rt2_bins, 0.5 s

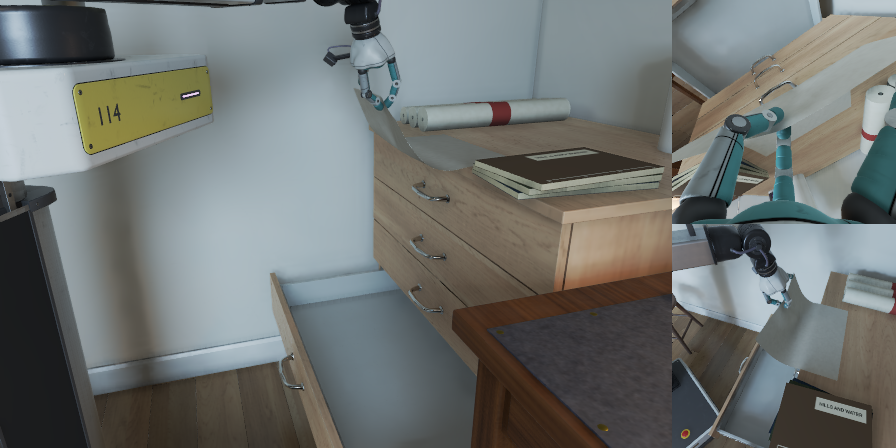R 322 658 959, 17 30 -94, 49 80 34, 71, tips 0 -9 147, 97 56 127, -8 5 147. Camera 462 -471 1100, -20 91 -35, 98 21 -2

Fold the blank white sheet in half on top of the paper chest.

0 119 123 123 116 152 127 131 128 128 128 128 128 128 128 128 128
